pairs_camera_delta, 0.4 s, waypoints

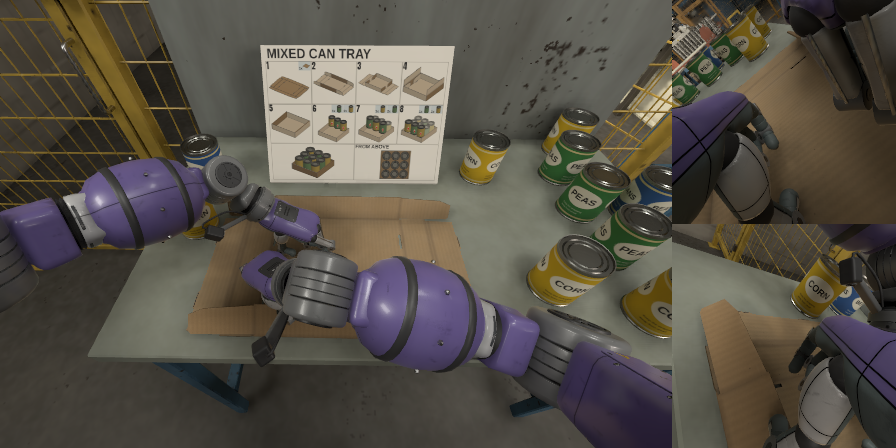R -112 131 499, -6 60 80, -71 -59 38, 30, tips 16 16 108, 16 79 110, 6 43 74, -10 40 66. L -57 65 595, 16 63 76, -98 0 20, 29, tips 16 -17 107, 16 -78 107, 6 -43 74, -10 -40 66. Base. Head 1 50. Camera 1351, 0 -64 -77

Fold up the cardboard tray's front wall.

R: position x=+4 y=+2 z=-44 rotation rx=+4.6 ry=-0.4 rz=+6.7 grip=+20 thumb thumb_x=-2 thumb_y=-14 thumb_z=+18 index index_x=-1 index_y=+12 index_z=+16 middle middle_x=+0 middle_y=+0 middle_z=+0 ring ring_x=+0 ring_y=+0 ring_z=+0 | L: position x=-3 y=+15 z=+7 rotation rx=-1.3 ry=+0.4 rz=-0.8 grip=+5 thumb thumb_x=+11 thumb_y=+7 thumb_z=-1 index index_x=+0 index_y=-1 index_z=+1 middle middle_x=+0 middle_y=+0 middle_z=+0 ring ring_x=+0 ring_y=+0 ring_z=+0
